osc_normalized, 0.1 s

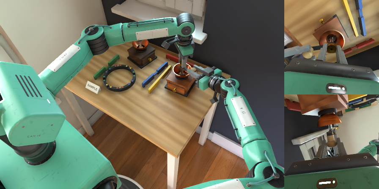R 723 -20 166, 20 96 -21, -98 21 2, 29. L 735 46 162, 0 -1 -100, 56 83 -1, 26. Base. Camera 90 -375 908, 40 47 -79, 67 -74 -9

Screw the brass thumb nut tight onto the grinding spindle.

[0.000, 0.000, 0.000, 0.000, 0.000, 0.000, 0.47, 0.002, 0.002, 0.000, 0.000, -0.004, 0.024, 0.34, 0.000, 0.000, 0.000]
